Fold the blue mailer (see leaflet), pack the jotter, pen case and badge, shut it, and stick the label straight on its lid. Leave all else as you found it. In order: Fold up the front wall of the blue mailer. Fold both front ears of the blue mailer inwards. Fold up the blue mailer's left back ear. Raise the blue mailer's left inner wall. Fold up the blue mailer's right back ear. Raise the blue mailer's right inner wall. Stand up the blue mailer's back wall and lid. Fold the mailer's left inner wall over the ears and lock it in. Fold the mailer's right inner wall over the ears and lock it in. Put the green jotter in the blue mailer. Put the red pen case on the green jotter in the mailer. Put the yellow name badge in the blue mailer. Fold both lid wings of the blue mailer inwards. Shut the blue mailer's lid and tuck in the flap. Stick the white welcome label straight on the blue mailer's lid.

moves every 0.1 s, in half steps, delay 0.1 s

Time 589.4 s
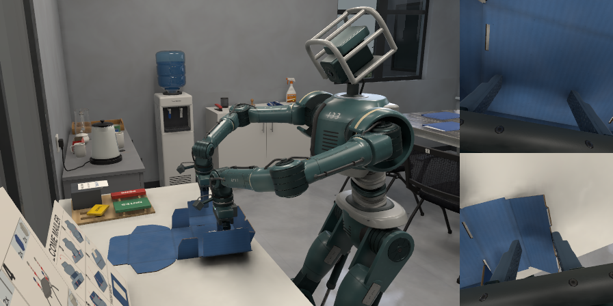C515 R472650620500600500478500598045e513576679 L492657556500600500478500598100e536584499

R492552523e523524533
R501530484496500498500e496506491
R503510470499500498500
R503494473492500499500
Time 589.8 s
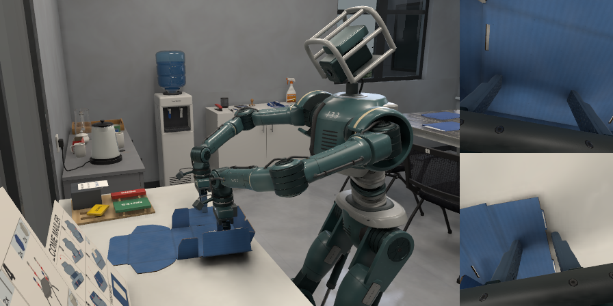C515 R472656620502599490479510597045e515579682 L492657556499600500478500598100e536584499

R500480483485500496500
R502466482479498495500
R503460476480498497500
R504462468492500499500
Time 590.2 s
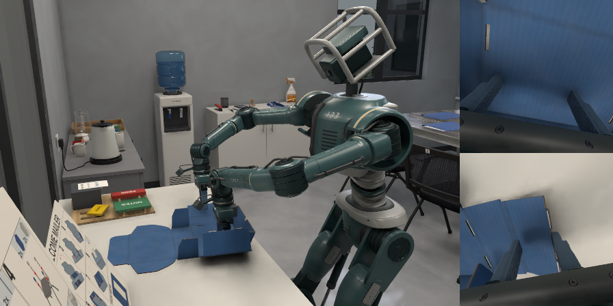C515 R472650618504598480479521595046e517578685 L492657556500600500478500598100e536584499

R505466459504500499500
R508472450511500502500
R510478446512500503500
R511488443511500502500 L502528496
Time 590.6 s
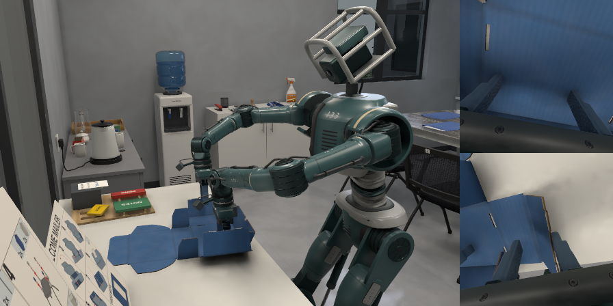C515 R475643608502599486479514597045e513575679 L492657556500600500478500598100e536584499

R509496444508500501500
R509504447500500500500e482500461
R508510450490500497500e490504475
R507518455484500494500
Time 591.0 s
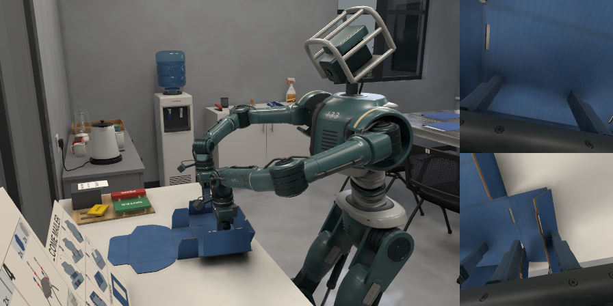C515 R477643599502599486479514597045e510575672 L492657556500600500478500598100e536584499

R505524462481500494500
R503526470479500495500
R504528475480500497500
R502528482482500496500
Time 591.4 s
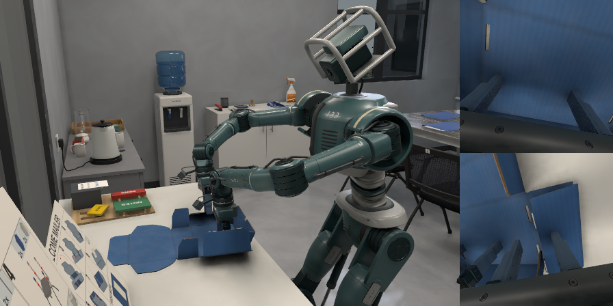C515 R478648593505596473479527594045e510580672 L492657556500600500478500598100e536584499

R499524488485500496500
R497516495
R497506500
R494494509506500501500
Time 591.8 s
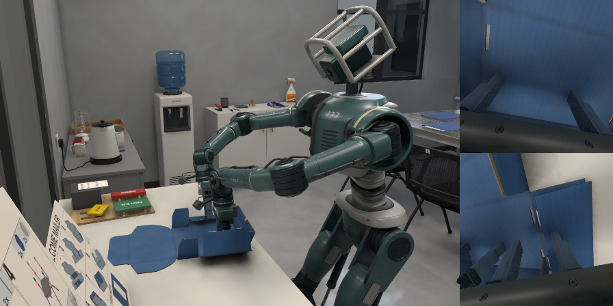C515 R478651592507594467480534592044e511583673 L492657556500600500478500598100e536584499

R492482520511500502495
R490482537522500504500
R488486548529500506485
R483496559532498507500
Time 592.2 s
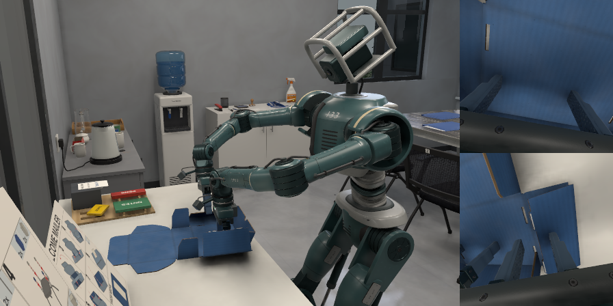C515 R477647600503598483479518596026e511578673 L492657556500600500478500598100e536584499

R482504564532500507478e497478500
R483510556522500504500e500486503
R487510541513500501500e503490508
R493510522
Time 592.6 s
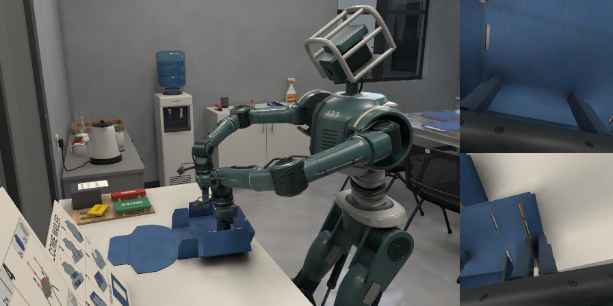C515 R474648610501600496478504598008e511575674 L492657556500600500478500598100e536583499

hold
R497504500500500500500
R497502500
R497502500500500500492
R497500500
R496496498
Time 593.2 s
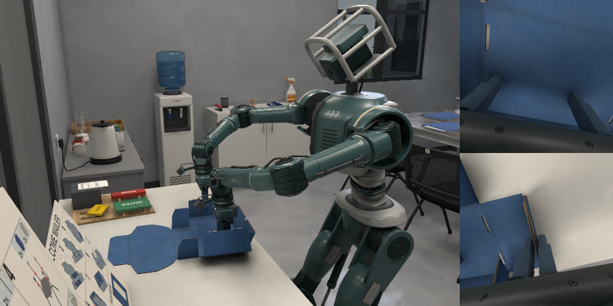C515 R474648611500600497478503598004e511575675 L492657556500600500478500598100e536583499

R498484497506500501500
R498470494508500501500
R501456484511500502500
R503450476514500502500
